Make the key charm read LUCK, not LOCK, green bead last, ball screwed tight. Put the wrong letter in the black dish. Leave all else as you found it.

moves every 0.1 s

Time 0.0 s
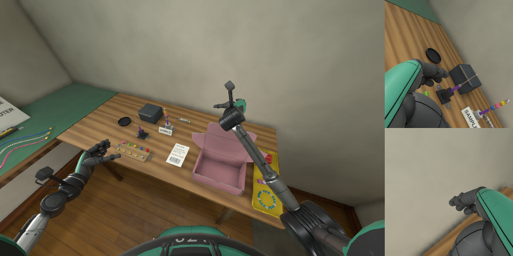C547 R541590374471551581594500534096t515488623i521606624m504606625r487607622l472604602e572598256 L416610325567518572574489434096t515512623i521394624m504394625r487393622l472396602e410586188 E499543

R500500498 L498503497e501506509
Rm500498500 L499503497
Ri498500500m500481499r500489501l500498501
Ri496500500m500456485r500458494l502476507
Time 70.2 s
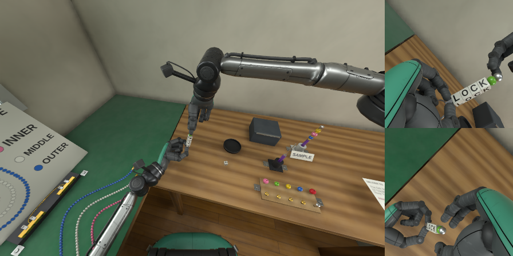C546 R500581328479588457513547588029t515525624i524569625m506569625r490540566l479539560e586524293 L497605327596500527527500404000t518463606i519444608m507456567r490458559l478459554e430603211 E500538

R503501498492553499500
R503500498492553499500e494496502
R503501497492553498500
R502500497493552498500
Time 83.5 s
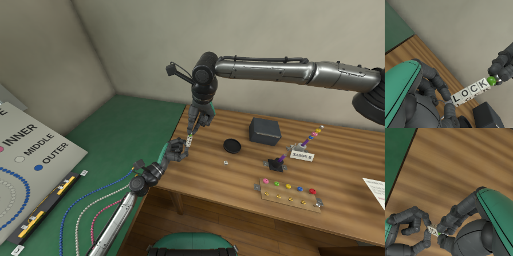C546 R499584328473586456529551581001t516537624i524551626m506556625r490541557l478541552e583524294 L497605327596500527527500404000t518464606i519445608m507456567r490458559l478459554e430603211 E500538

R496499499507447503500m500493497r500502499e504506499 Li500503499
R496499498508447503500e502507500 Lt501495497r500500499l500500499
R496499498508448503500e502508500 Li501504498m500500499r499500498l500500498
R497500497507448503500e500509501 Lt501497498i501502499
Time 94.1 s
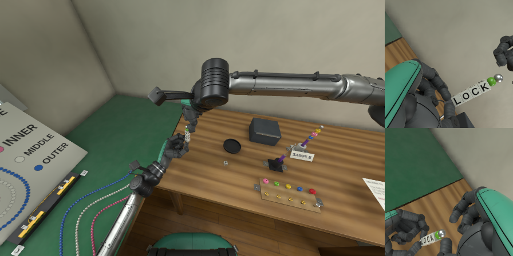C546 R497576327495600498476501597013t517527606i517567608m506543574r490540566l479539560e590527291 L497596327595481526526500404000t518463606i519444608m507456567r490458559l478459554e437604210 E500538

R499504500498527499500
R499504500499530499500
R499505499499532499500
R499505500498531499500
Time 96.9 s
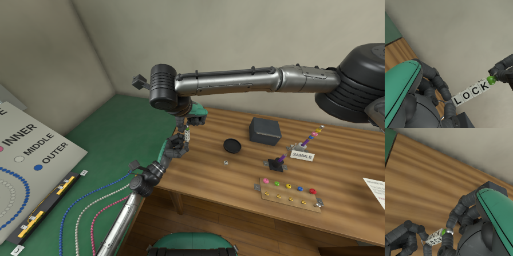C546 R496579327495600497556505583001t518534606i519556608m506543568r490540560l479540555e569524298 L497596327595481526526500404000t518464606i519445608m507456567r490458560l478459554e437604210 E500538

R500500500502477501500i500496498m500500497r500501498l500500498
R500500500502463501500
R500501499502452501500e544501486
R500500499503446502500m500501499r499501499l500501499
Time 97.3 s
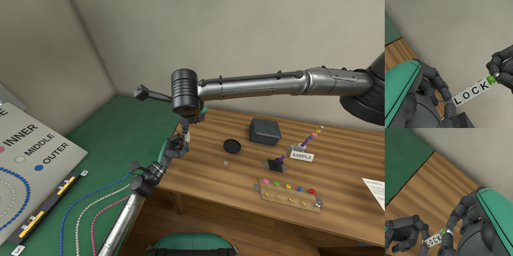C546 R496580327495600497510503599001t518534606i519556608m506543565r490541558l479540553e581523295 L497597327595481526526500404000t518464606i519445608m507456567r490458560l478459554e437604210 E500538

R500499499503445502500
R500499499503446502500e537509481
R500500500503447502500e529502483
R500500500503450502500
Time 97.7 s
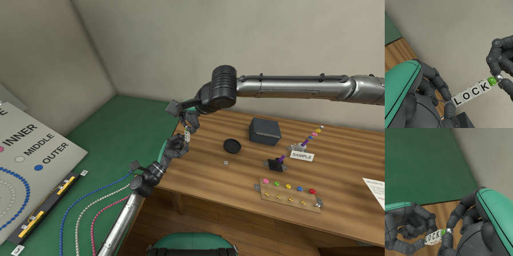C546 R496580327496600497437500577001t518534606i519556608m506544564r490541558l478541552e596525287 L497596327595481526527500404000t518464606i519445608m507456567r490458560l478459554e437604210 E500538

R500498500503453503500
R500499500502458503500
R500499500502465502500
R499499500501475501500
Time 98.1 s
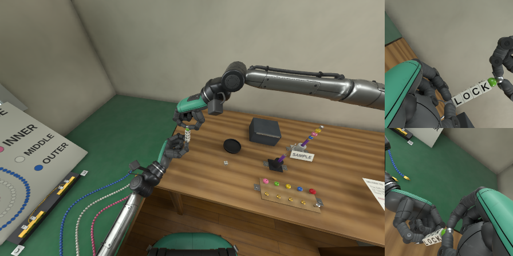C546 R496579327495600498404496527001t518534606i519556608m506544564r490541558l478541552e598530287 L497596327595481526526500404000t518464606i519445608m507456567r490458560l478459554e437604210 E500538

R500497500500488501500
R500495500e500497500
R500497499500500500500
hold
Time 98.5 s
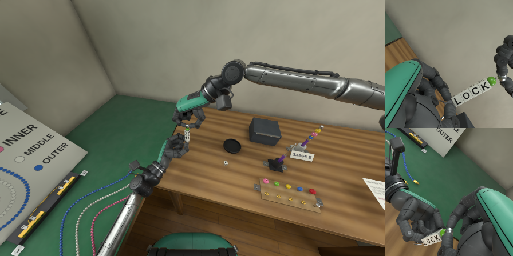C546 R496578327494600498402495517001t518534606i519556608m506544564r490541558l478541552e597530287 L497596327595481526526500404000t518464606i519445608m507456567r490458560l478459554e437604210 E500538

R500500500
Lt500496499i500502500
R504496501500501500500
R512489503500503500500
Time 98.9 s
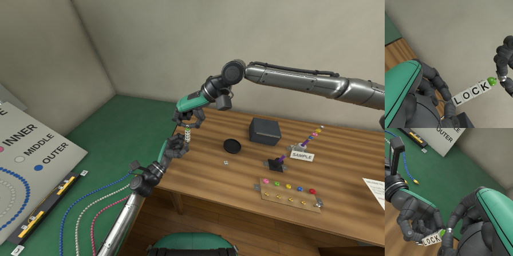C546 R496578327494600498402495517001t518534606i519556608m506544564r490541558l478541552e597530287 L497596327595481526526500404000t518463606i519444608m507456567r490458560l478459554e437604210 E500538

R519494504500508500500
R525515504500517499500
R525535503499526498500
R519545500499532498500
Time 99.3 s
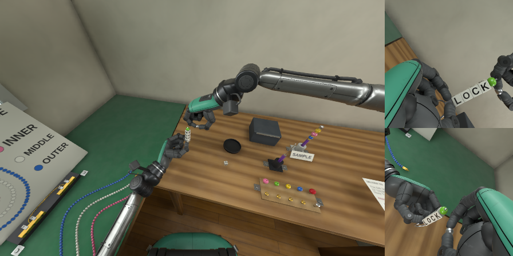C546 R506583329495600498408496540001t518534606i519556608m506544564r490541558l478541552e604531281 L497596327595481526526500404000t518463606i519444609m507456567r490458560l478459554e437604210 E500538

R512548497500534498500
R508549496500535498500
R508549497500535498500
R508551498501535498500e489527507
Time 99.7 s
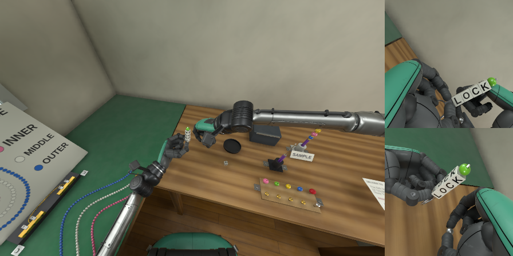C546 R511603327498600499439500579001t518534606i519556608m506544564r490541558l478541552e605537280 L497596327595481526526500404000t518463606i519444609m507456567r490458560l478459554e437604210 E500538

R507551498501532498500e485529509
R504549498501526498500e482530509
R502542499501517499500e485527506
R501531500501508499500
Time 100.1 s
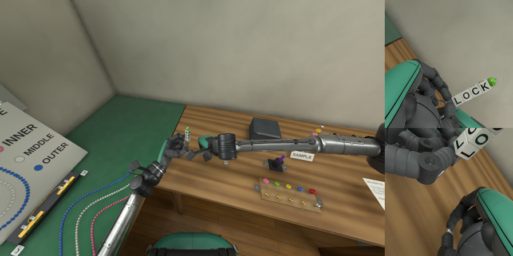C546 R513623327499600500471500596001t518534606i519556608m506544564r490541558l478541552e600548283 L497596327595481526526500404000t518463606i519444609m507456567r490458560l478459554e437604210 E500538

R500522500
R500513500
R500508499500500500500
R500503499
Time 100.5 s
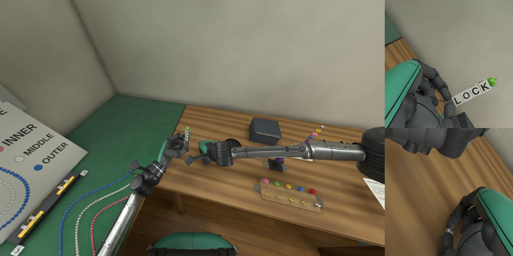C546 R513630327500600500473500596001t518534606i519556608m506544564r490541558l478541552e598552283 L497596327595481526526500404000t518463606i519444609m507456567r490458560l478459554e436604210 E500538

hold
hold
R500500500
R500501500
hold
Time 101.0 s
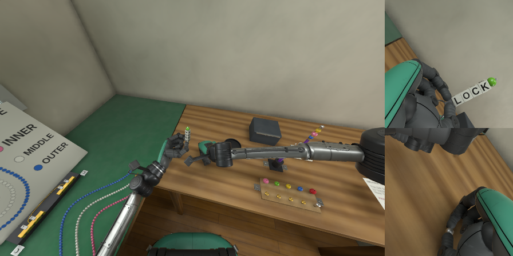C546 R513630326500600500473500596001t518534606i519556608m506544564r490541558l478541552e598552283 L497596327595481526526500404000t518463606i519444609m507456567r490458560l478459554e437604210 E500538

R500501500
hold
hold
hold
R500500500
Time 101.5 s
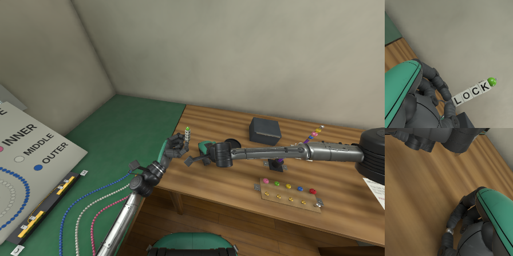C546 R513631327500600500473500596001t518534606i519556608m506544564r490541558l478541552e598553283 L497596327595481526526500404000t518463606i519444609m507456567r490458560l478459554e437604210 E500538

R500501500
hold
hold
hold
Rt499502499i500498499
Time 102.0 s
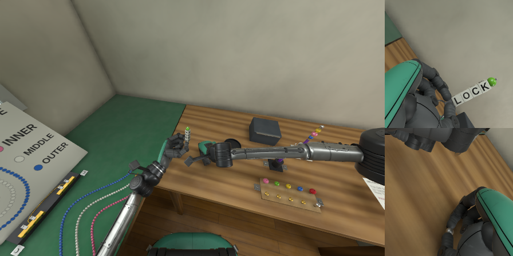C546 R513631327500600500473500596001t518534606i519556608m506544564r490541558l478541552e598553283 L497596327595481526526500404000t518463606i519444609m507456567r490458560l478459554e437604210 E500538

Rt500501500i500499500
R500501500t500499500i500501500
Rt501498500i500502500
Rt500497500i499503500
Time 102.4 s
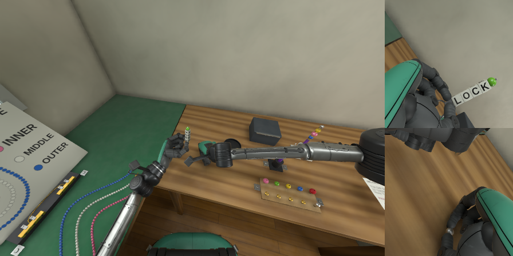C546 R513631327500600500473500596002t518533606i519557607m506544564r490541558l478541552e598553283 L497596327595481526526500404000t518463606i519444609m507456567r490458560l478459554e437604210 E500538

Rt500497500i499503500
Rt499491500i498511500m500499504r500500502l500499502
Rt499491501i498512500m500500506r500500504l500498503
Rt499491501i498511500m500500506r500499503l500499502
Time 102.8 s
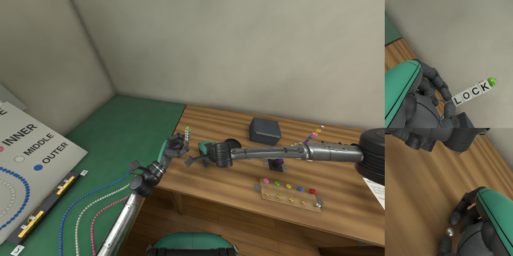C546 R513631327500600500473500596014t517525606i517566607m506544568r490541560l478540554e598553283 L497596327595481526526500404000t518463606i519444609m507456567r490458560l478459554e437604210 E500538

Ri499507501m500500505r500500502l501498503
R500495500t500499500i500501500m500500504r500499505l501499505
R500485499t500504499i500496499m500500501r500500503l501500503
R500471500t500506499i501494499m500500497r500501499l501501499e505485501
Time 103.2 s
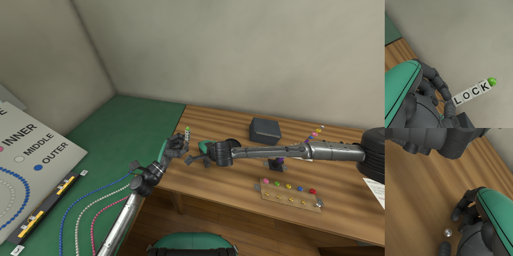C546 R513628326500600500474500596019t517523606i517570607m506544573r490540564l479539559e598552283 L497596327595481526526500404000t518463606i519444609m507456567r490458560l478459554e437604210 E500538

R498460500500499501500r500500497e506479501
R496452501t501501501i500500501m500500502r500499502l500500502e506476501
R495448502499498501500t500499500i500500501m500500503r500499503l500500502e504476501
R493446502499497502500t500499500i500501501m500500503r500500503l500500502e504476501
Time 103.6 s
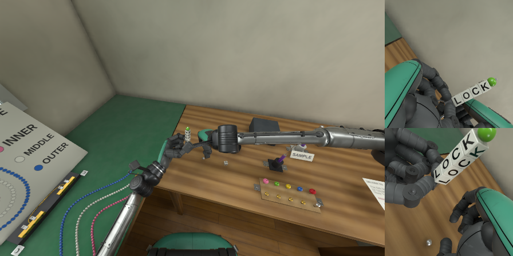C546 R511610327499600500472499596014t517526606i517567607m506544573r490540565l479539559e601543283 L497596327595481526526500404000t518463606i519444609m507456567r490458560l478459554e437604210 E500538

R492446503499497502500e503477501
R491446503499497502500m500500501r500500501e502477501
R491445503499497502500e500477501
R486451501500497502500e493480505
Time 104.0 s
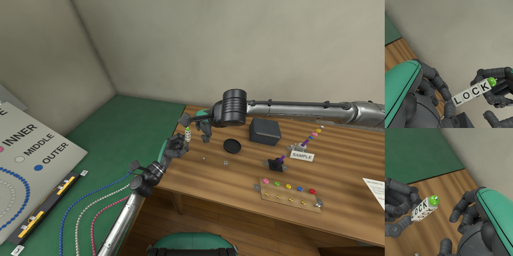C546 R508587328495600499468499595014t517526606i518567608m506544574r490540566l479539559e601533284 L497596327595481526526500404000t518463606i519444609m507456567r490458560l478459554e437604210 E500538

R478459499500497502500e486483510
R474477496
R477499495
R484513496
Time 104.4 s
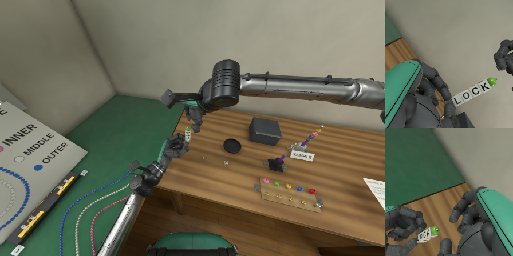C546 R498576327494600499465499594014t517526606i518567608m506544574r490540566l479539559e595528288 L497596327595481526526500404000t518463606i519444609m507456567r490458560l478459554e437604210 E500538

R493516498
R498511499500500501500
hold
R500501500
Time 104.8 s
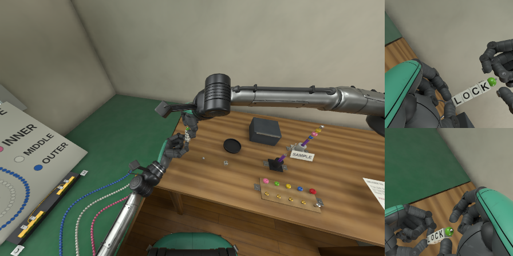C546 R496581326493600499465499594014t517526606i518567608m506544574r490540566l479539559e593531289 L497596327595481526526500404000t518463606i519444609m507456567r490458560l478459554e436604210 E500538

hold
hold
Rt500504500i500495500
hold
Ri500495500
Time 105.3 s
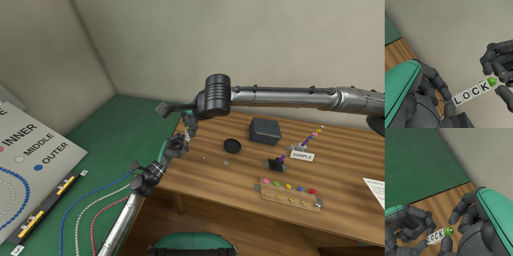C546 R496581326493600499465499594009t517529606i518563608m506544574r490540566l479539559e593531289 L497596327595481526526500404000t518463606i519444609m507456567r490458560l478459554e437604210 E500538

Rt501503500i501495500
Ri501495500
Rt500502500i500495500
Rt500503500i500495500
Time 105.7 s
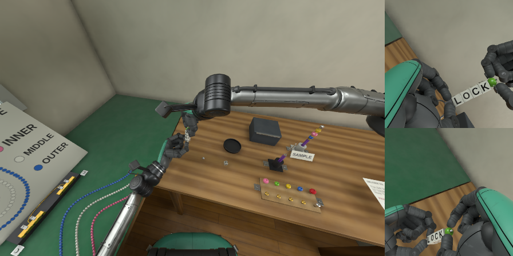C546 R496581327493600499465499594003t518532606i518558608m506544574r490540566l479539559e593531289 L497596327595481526526500404000t518463606i519444609m507456567r490458560l478459554e437604210 E500538

Rt500503500i501495500
Rt500504500i500497500
Rt500501499i500498498
Rt500503498i500496497m500500497r500500497l500500498
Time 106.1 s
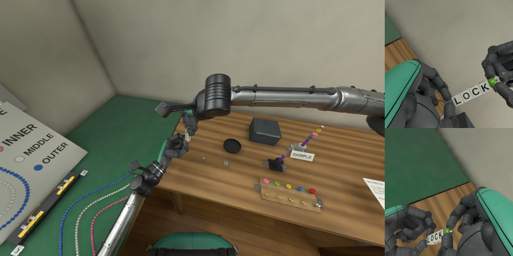C546 R496581327493600499465499594001t517533607i518556608m506544574r490540566l479539559e593531289 L497596327595481526526500404000t518463606i519444609m507456567r490458560l478459554e437604210 E500538

Ri501496497l501500497
R500498500t500504498i501495498m500500497r500500497
R500495500m500500497r500500497l501501498
R500495500m500500497r500500497l500500498
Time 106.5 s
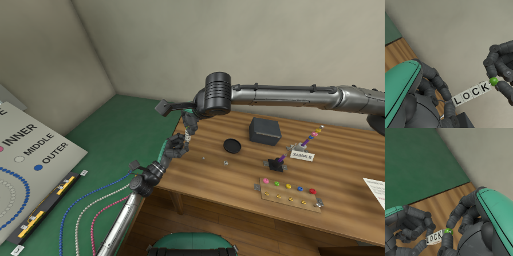C546 R496580327493600499465499594001t518534606i519556609m507544570r490540562l479540556e593531289 L497596327595481526526500404000t518463606i519444609m507456567r490458560l478459554e437604210 E500538

R501497500
Ri501495497m500500497r500501497l500500498
R500499500
Rm500500497l500501498
